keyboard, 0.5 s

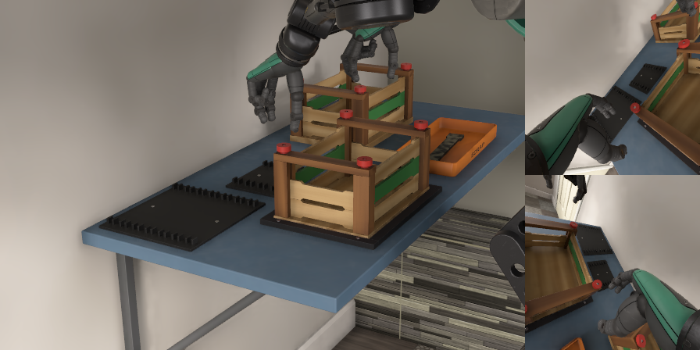R 217 442 1783, 1 100 -1, -99 1 -11, 60, tips 15 9 125, 24 84 126, 6 84 125, -10 40 66, -22 39 59. L 18 442 1470, -1 100 0, 60 0 -80, 60, tips 15 -9 124, 24 -84 126, 7 -85 125, -10 -40 66, -21 -39 60. Base. Camera 667, -1 35 94, 100 3 0

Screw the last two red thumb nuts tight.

esc
